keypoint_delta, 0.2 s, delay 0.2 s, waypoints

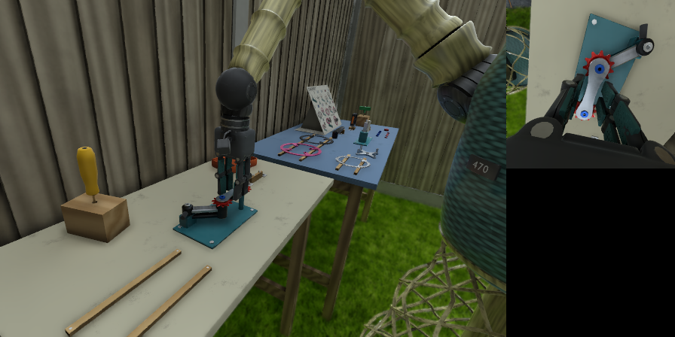R -32 282 566, 0 100 0, -86 0 52, 32. Camera 369, 2 38 93, 100 -6 0

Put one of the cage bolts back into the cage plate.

R499481502500499500499499499
